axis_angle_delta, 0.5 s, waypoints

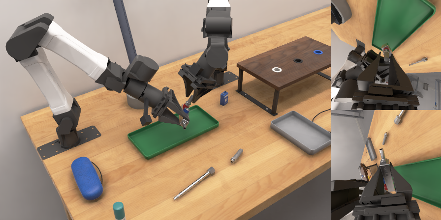R 301 -14 107, 53 64 -56, -16 -57 -80, 22. L 240 59 128, -17 -56 -81, 95 14 -29, 27. Camera 997 -481 767, -70 41 -59, 54 84 -5

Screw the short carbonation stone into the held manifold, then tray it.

right position: 0.0 0.0 0.0; gripper: 1.2
left position: 0.1 -0.1 0.3; rotation: 0.17 0.56 0.81 60.0
